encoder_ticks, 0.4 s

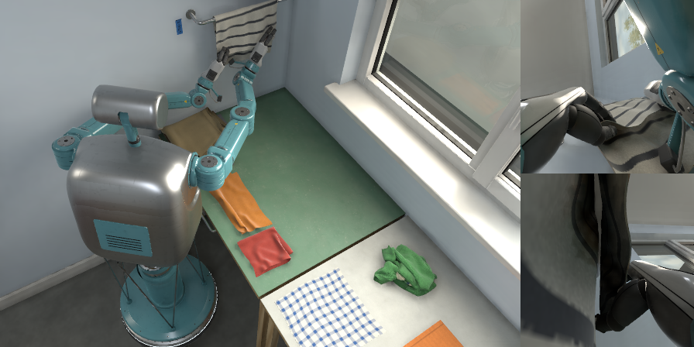R joints 94 16 -90 31 -53 -71 158, 809 -328 1200, 93 -29 20, -31 -37 88, 56, tips 15 11 124, 21 83 125, 4 83 125. L joints 92 -11 -94 52 -72 -59 105, 675 -171 1186, 95 -17 25, 30 41 -86, 0, tips 14 -40 123, 21 -53 125, 4 -51 123. Torso joints 238. Base. Camera -748 -504 2218, 62 7 -78, 16 -99 3
3112,2226,1023,2404,1444,1241,3845,56,15,11,124,21,83,125,4,83,125,3097,1920,981,2636,1233,1375,3245,0,14,-40,123,21,-53,125,4,-51,123,238,0,0,2048

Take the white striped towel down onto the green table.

3112,2225,1023,2404,1444,1241,3845,46,16,18,124,21,78,125,4,78,125,3097,1920,981,2636,1233,1375,3245,0,17,-52,119,21,-43,121,5,-49,123,238,0,0,2048
